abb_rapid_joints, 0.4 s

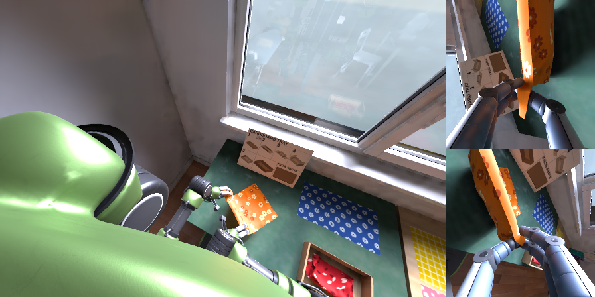R joints -85 -17 121 -12 -103 125, 210 -17 237, 62 -44 -65, 42 -51 75, 0, tips 0 -3 144, 12 4 147, -12 2 147. L joints -3 -34 129 7 -88 -42, 329 121 217, 53 -55 -65, -47 45 -76, 0, tips 0 0 144, 12 -2 147, -12 -5 147. Torso joints 775. Base. Camera 94 33 1010, 50 25 -83, 45 -89 0
T_ROB_R: MoveAbsJ [-85.4,-17.1,121.2,-12.0,-103.5,125.0], vmax, fine, tool0;
T_ROB_R: g_MoveTo 0.0;
T_ROB_R: Set_thumb [0.0,-3.5,144.5];
T_ROB_R: Set_index [11.5,4.3,147.3];
T_ROB_R: Set_middle [-11.5,2.1,147.2];
T_ROB_L: MoveAbsJ [-3.2,-34.1,128.8,7.1,-88.5,-41.6], vmax, fine, tool0;
T_ROB_L: g_MoveTo 0.0;
T_ROB_L: Set_thumb [0.0,0.4,144.1];
T_ROB_L: Set_index [11.5,-2.3,147.3];
T_ROB_L: Set_middle [-11.5,-4.7,147.5];
Set_torso [775.4];
Set_base [0.0,0.0,0.0];

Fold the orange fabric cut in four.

T_ROB_R: MoveAbsJ [-84.8,-16.8,119.4,-6.7,-100.4,125.1], vmax, fine, tool0;
T_ROB_R: g_MoveTo 0.5;
T_ROB_R: Set_thumb [0.0,25.1,125.2];
T_ROB_R: Set_index [11.5,-21.0,132.5];
T_ROB_R: Set_middle [-11.5,-23.2,131.6];
T_ROB_L: MoveAbsJ [-4.0,-33.9,127.1,3.6,-90.8,-41.4], vmax, fine, tool0;
T_ROB_L: Set_thumb [0.0,-26.8,125.5];
T_ROB_L: Set_index [11.5,22.1,132.0];
T_ROB_L: Set_middle [-11.5,21.6,131.9];
Set_base [0.0,0.1,0.0];
